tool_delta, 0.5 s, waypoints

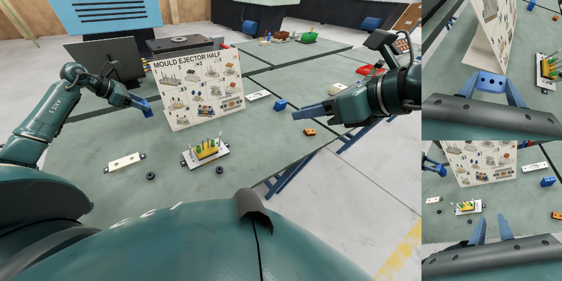R 224 211 277, -39 71 59, 84 1 54, 27. L -274 334 493, 59 72 37, 53 0 -85, 56. Base. Head 13 48. Camera 1337, 0 75 66, 100 0 0

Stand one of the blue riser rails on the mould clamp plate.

R500500500 L551677515496501504490 B500500500
